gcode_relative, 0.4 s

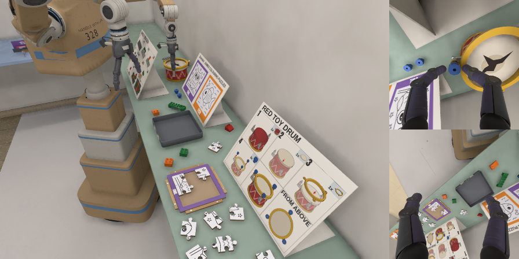R 338 -286 338, 0 0 -100, 21 98 0, 126, tips 0 -74 146, 0 74 147. L 356 303 119, 0 0 -100, -15 99 0, 31, tips 0 24 146, 0 -24 146. Base. Camera 729 -1078 765, -14 77 -63, 99 16 -2

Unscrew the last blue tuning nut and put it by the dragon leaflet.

T2 G91 G1 X-0.4 Y0.1 Z-0.3 A0.2 B-0.3 C-49.6 S32.8
T2 M100 (index) 0.0 -1.2 0.1
